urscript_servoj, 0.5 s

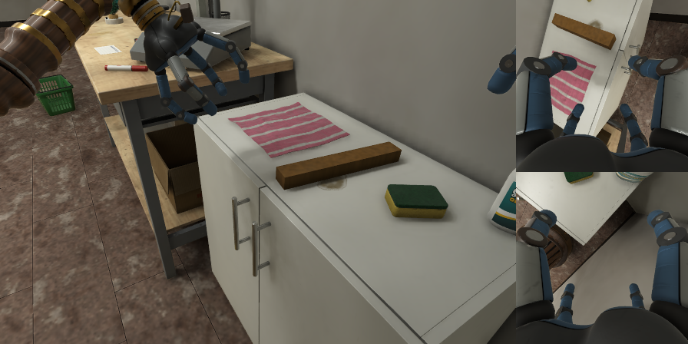R joints 39 56 -60 86 51 -111 122, 765 -278 294, 1 2 -100, -3 -100 -2, 195, tips 0 -110 179, 109 0 179, 0 109 179, -109 0 179. L joints 107 -14 -77 119 23 -102 35, 602 268 161, 46 -41 -79, -54 -83 12, 127, tips 0 75 179, 72 0 179, 0 -72 179, -72 0 179. Torso joints 509. Camera 354 -333 414, 41 71 -57, 86 -50 0
servoj([0.6767, 0.9703, -1.0496, 1.5062, 0.8858, -1.9301, 2.1286]) # right
rq_move(0) # right
set_thumb([0.000, -0.110, 0.179]) # right
set_index([0.109, 0.000, 0.179]) # right
set_middle([0.000, 0.109, 0.179]) # right
set_ring([-0.109, 0.000, 0.179]) # right
servoj([1.8695, -0.2503, -1.3368, 2.0688, 0.4077, -1.7886, 0.6108]) # left
rq_move(89) # left
set_thumb([0.000, 0.075, 0.179]) # left
set_index([0.072, 0.000, 0.179]) # left
set_middle([0.000, -0.072, 0.179]) # left
set_ring([-0.072, 0.000, 0.179]) # left
set_torso([0.509])

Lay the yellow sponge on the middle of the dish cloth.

servoj([1.8496, -0.0572, -1.4665, 1.9762, 0.6378, -1.5598, 0.8658]) # left
rq_move(96) # left
set_thumb([0.000, 0.071, 0.179]) # left
set_index([0.071, 0.000, 0.179]) # left
set_middle([0.000, -0.071, 0.179]) # left
set_ring([-0.071, 0.000, 0.179]) # left
